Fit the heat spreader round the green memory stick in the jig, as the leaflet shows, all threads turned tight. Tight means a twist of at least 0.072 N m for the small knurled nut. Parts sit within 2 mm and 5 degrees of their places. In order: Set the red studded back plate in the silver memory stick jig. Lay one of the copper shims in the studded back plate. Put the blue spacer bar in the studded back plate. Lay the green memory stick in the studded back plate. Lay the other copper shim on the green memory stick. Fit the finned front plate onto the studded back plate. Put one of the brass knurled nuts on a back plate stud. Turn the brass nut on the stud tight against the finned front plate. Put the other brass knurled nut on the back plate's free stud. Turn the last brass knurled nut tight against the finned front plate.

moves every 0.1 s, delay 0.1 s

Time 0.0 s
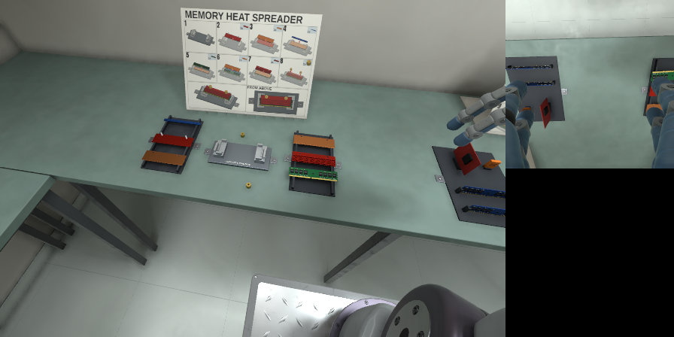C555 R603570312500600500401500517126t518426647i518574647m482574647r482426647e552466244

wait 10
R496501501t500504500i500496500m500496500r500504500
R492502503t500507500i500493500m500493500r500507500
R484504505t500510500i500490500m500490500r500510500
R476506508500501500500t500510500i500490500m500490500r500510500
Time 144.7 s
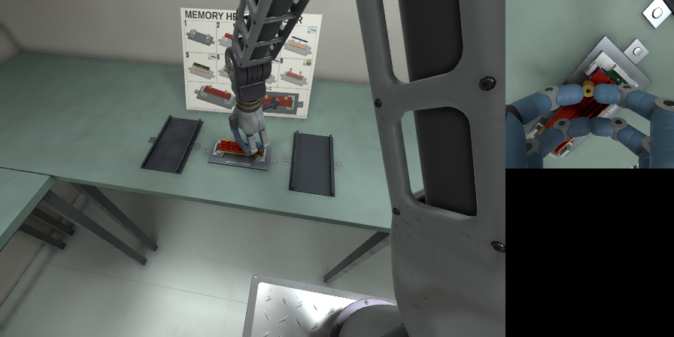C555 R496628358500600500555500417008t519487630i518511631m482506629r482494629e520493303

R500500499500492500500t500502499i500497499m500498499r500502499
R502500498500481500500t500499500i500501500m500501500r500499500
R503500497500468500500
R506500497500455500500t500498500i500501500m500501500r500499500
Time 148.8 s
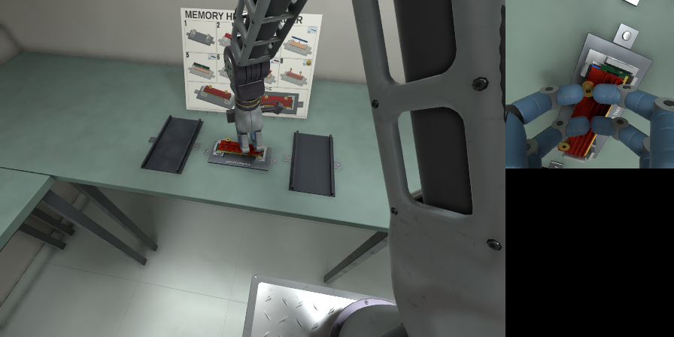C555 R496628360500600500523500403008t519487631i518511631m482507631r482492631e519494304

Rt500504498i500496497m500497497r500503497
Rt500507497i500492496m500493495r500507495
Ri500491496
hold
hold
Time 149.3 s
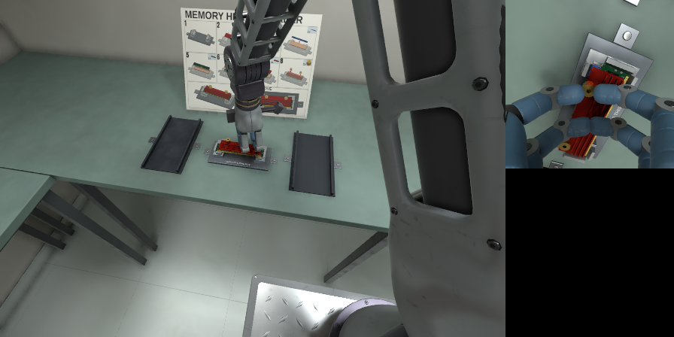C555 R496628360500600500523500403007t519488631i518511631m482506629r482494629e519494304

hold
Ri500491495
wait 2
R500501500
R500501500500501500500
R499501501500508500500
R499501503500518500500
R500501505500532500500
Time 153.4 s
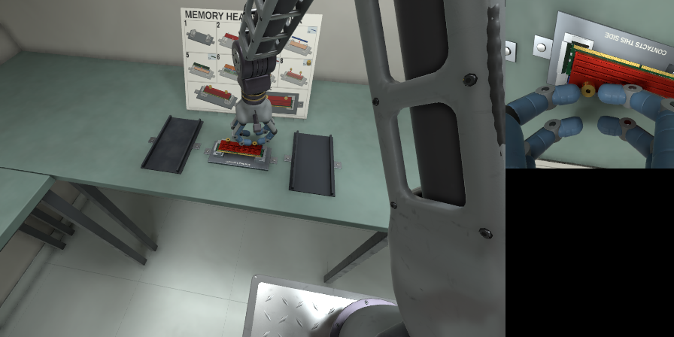C555 R498628365500600500405500470016t519484631i518516631m482515631r482485631e521495306

R495500498500466500500
R497500499500479500500
hold
hold
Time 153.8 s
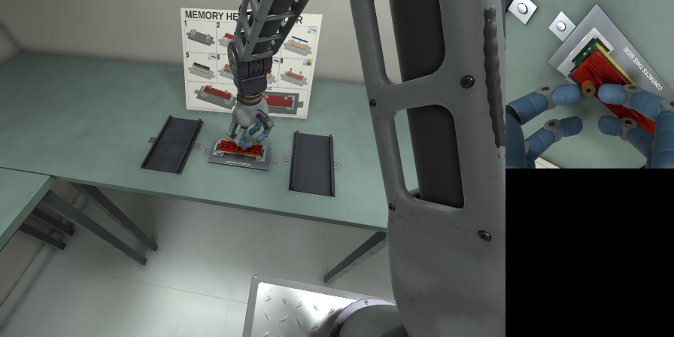C555 R497628365500600500420500440016t519484631i518516631m482516631r482484631e520495306

hold
R500500499t499504500i500497500m500496500r500504500
Rt499505500i500495500m500495500r500505500
R500500499m500495500r500505500
Rt500499500i500495500m500495500r500505500
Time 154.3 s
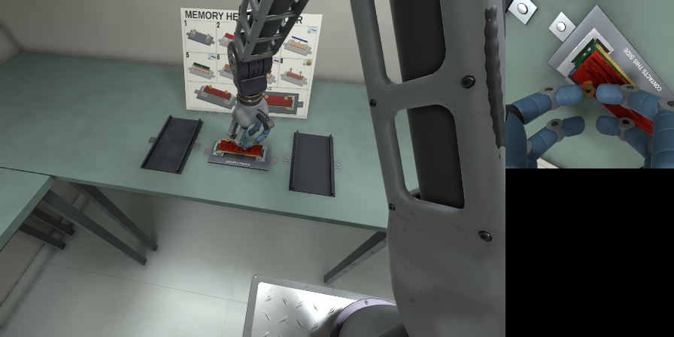C555 R497628365500600500420500440009t518487631i518512631m482512631r482488631e520495306

R500501500i500495500m500495500r500505500
Ri500500499m500495500r500505500
Ri500501500m500495500r500505500
R501501500500501500500t500506497i500492495m500493495r500507495
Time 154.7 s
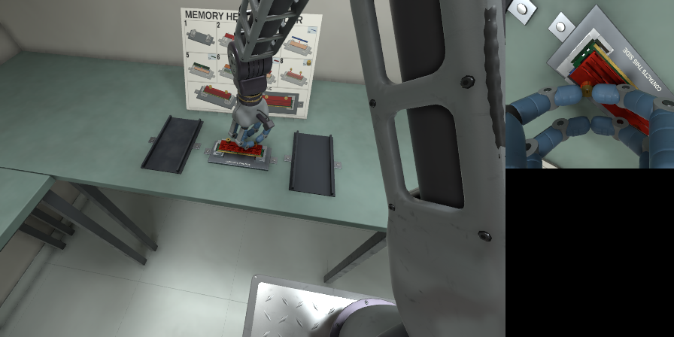C555 R497628365500600500420500440009t518486631i518510631m482507631r482493631e520495306

R501500501500509500500
R502500501500519500500t500506497i500490495m500494495r500506495
R505500502500532500500t500507497i500490495m500493496r500506496
R507500502500542500500i500489495r500507496
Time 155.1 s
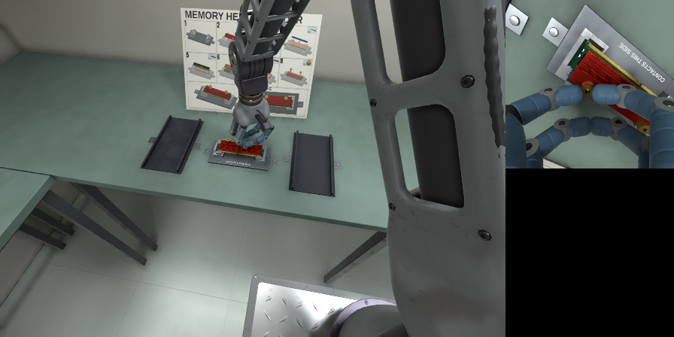C555 R498628365500600500406500465008t518487631i518510631m482506629r482494629e521495306

R507500502500547500500t500508496i500488494m500492496r500508496
R507500500500547500500i500487493m500491495r500509495
R508501499500547500500
R507501497500547500500t500509495i500486492m500490494r500510494
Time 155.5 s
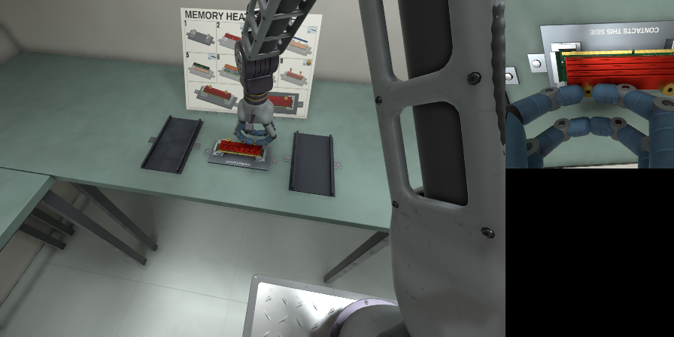C555 R501628365500600500403500525007t518487631i518510631m482506630r482494629e522495307

R506501496500547500500t500509494i500485491m500489493r500511493
R506501495500547500500
R505501494500547500500t501511493i500483489m500487492r500513492
R504501493500547499500
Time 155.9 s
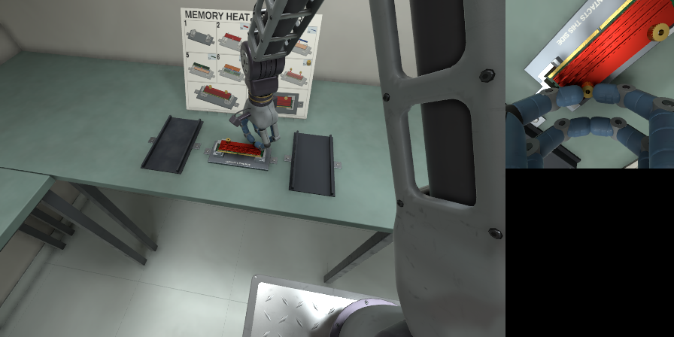C555 R504628364500600500443500582008t518487631i518511631m482506629r482494629e524494306

R503501493500547499500t501512493i500481488m500486491r500514491
R502501493500545500500
R501501494500536500500t500512492i500480486m500484489r500515489
R500501495500525500500
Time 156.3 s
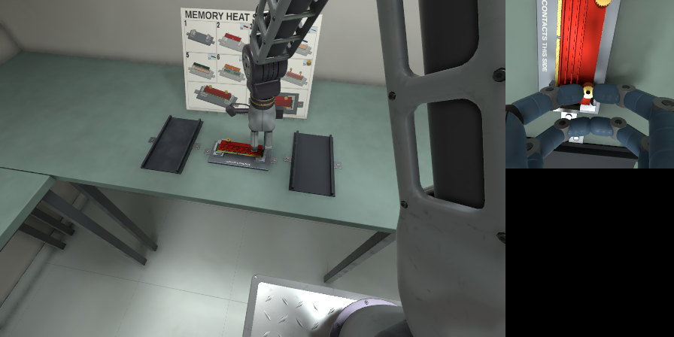C555 R504628361500600500507500600007t519488631i518511631m482506630r482494629e524493305

R500501497500513500500t500513491i500479485m500483488r500517488
Ri500478485
Rt500514491i500477484m500482487r500518487
Rt500515490i500476483m500481486r500519486
R500501499500502499500
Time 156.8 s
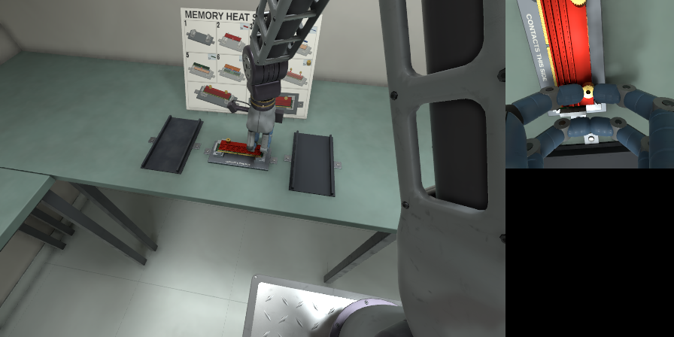C555 R504628360500600500523500597008t519488631i518511632m482506629r482495629e524492304

R500501498500511499500
R499501496500520500500
R499501496500525500500
R498501496499524500500
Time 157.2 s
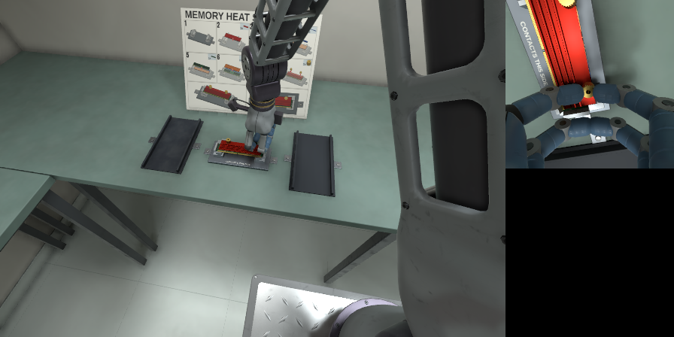C555 R504628359500600501543499590008t519487631i518511632m482505629r482495629e524492304

R498501497499515500500
R499501498500506500500
hold
R500501499
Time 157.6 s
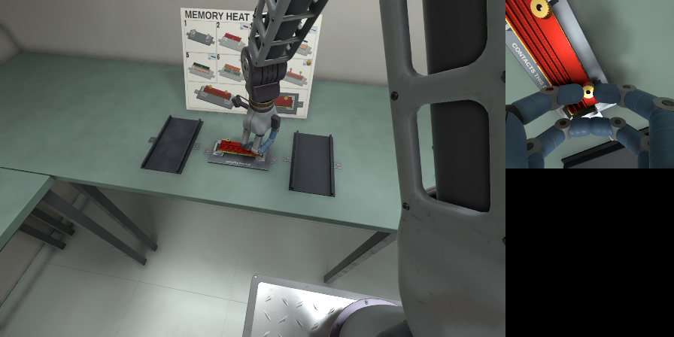C555 R504628359500600500559500581008t519487631i518511632m482505629r482495629e524492303

R500501499500501500500
R499501498500510500500
R498501496499520499500
R497501496499525499500
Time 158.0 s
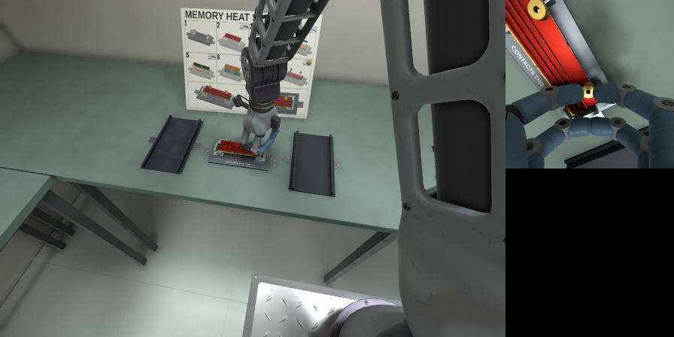C555 R503628358500600500567500574008t519487631i518511632m482505629r482495629e524491303

R496501497500524500500
R497501498500515500500i500476482
hold
hold
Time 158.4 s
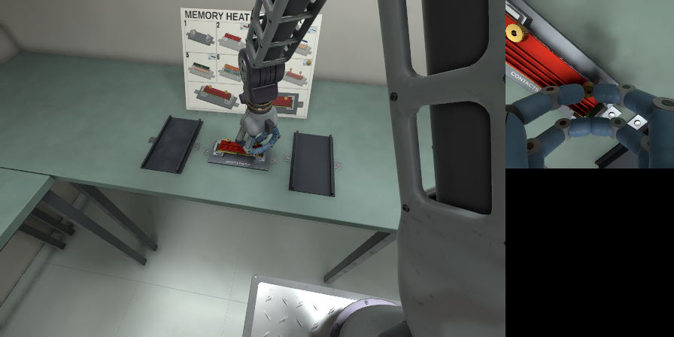C555 R503628357500600500585500553007t519488631i518511632m482505629r482495629e523491303

R500501499500500500500t500511492i500481487m500485490r500514490
Rt500504498i500493496m500494497r500505497
Rt500499500i500500501m500499500r500501500
Ri500501500m500501500r500499500
Rt500498500
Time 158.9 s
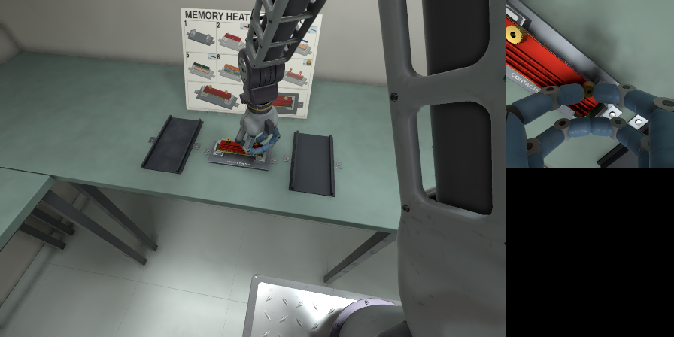C555 R503628357500600500585500552007t519488631i518511632m482506630r482494630e523491303

Ri500502500m500501499r500500499
Rt500496500i500504500m500502499r500498499
Rt500494500i500508500m500508500r500492500
Rt500492500i500510499m500512501r500488501
Rt500491499i500510499m500514501r500485501
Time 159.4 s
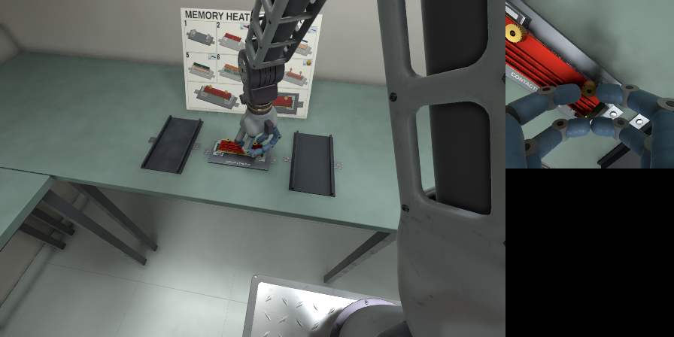C555 R503628357500600500585500552015t519483631i518515631m482509629r482491629e523491303

Rt500490499i500510499m500514501r500486501
Rt500493500i500507500r500489501
Rt500497500m500507500
Rm500503500
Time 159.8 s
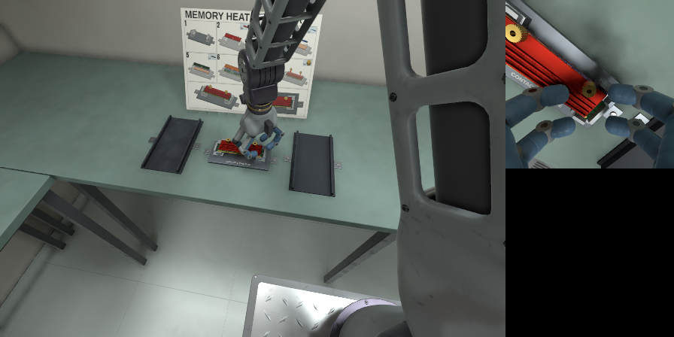C555 R503628357500600500585500552038t519472630i518526630m482525631r482475630e523491303

hold
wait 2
R500499500
hold
R500496500
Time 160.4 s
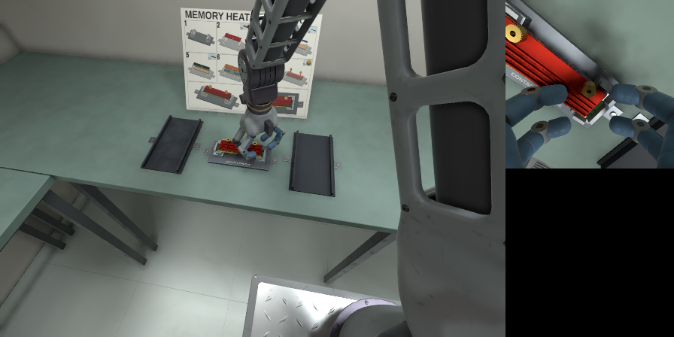C555 R503628357500600500585500552040t519472630i518528631m482528631r482472631e523491303

R500492500
R500485499
R501478497
R502470493
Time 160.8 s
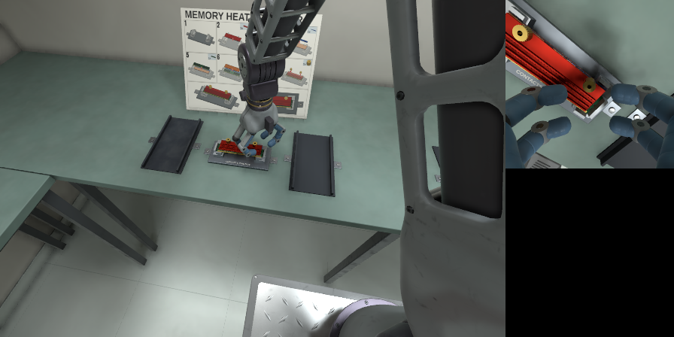C555 R503625357500600500585500552040t519472630i518528631m482528631r482472631e524489300

R504465489
R506463485
R506465484
R505470487
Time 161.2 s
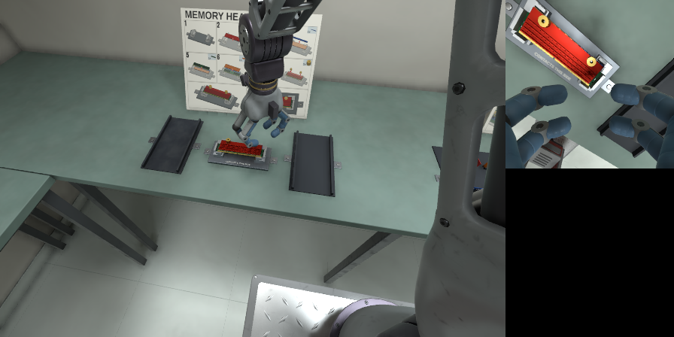C555 R504610352500600500585500552040t519472630i518528631m482528631r482472631e528481289

R504477490
R502484495
R501490498
R500496500
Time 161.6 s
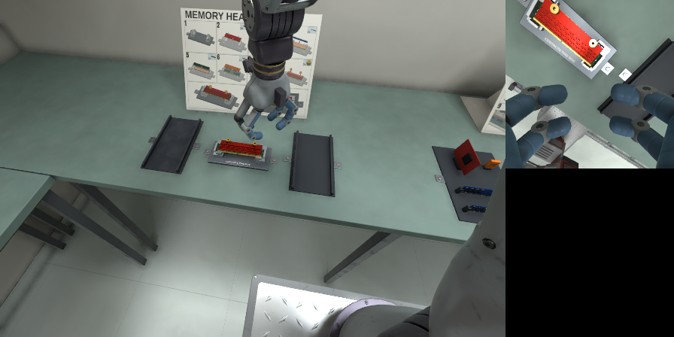C555 R506600348500600501585500552040t519472630i518528631m482528631r482472631e532476280

hold
hold
hold
R500500500
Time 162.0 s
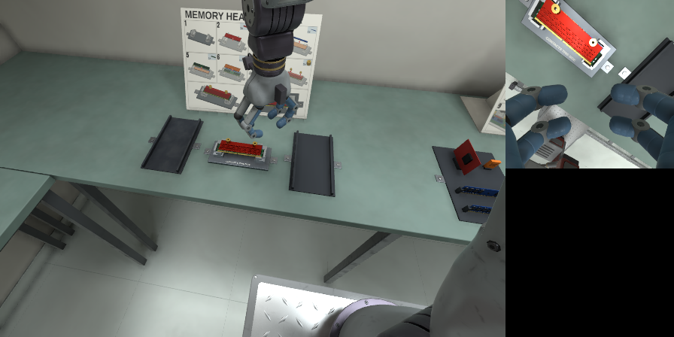C555 R506598348500600500585500552040t519472630i518528631m482528631r482472631e532476280

hold
hold
hold
hold
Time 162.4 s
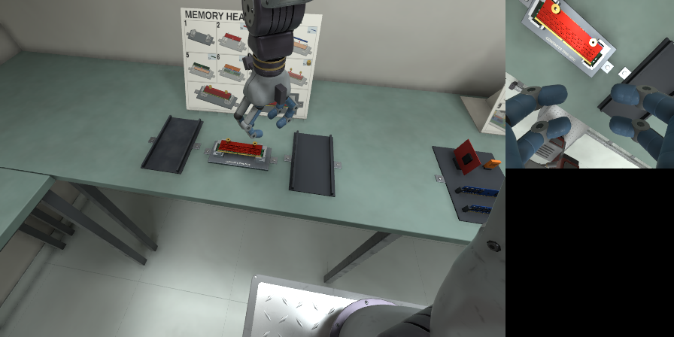C555 R506598348500600500585500552040t519472630i518528631m482528631r482472631e532476280

hold
hold
hold
hold
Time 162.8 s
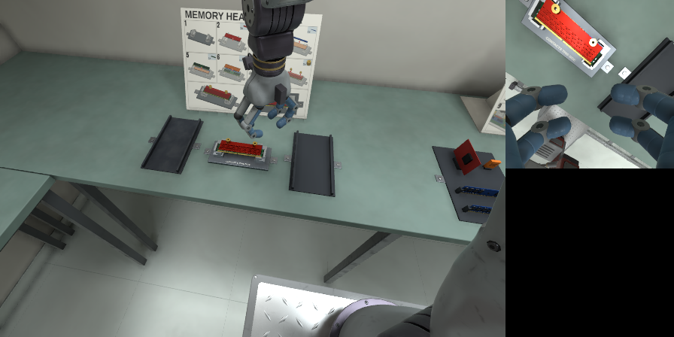C555 R506598348500600500585500552040t519472630i518528631m482528631r482472631e532476280

done
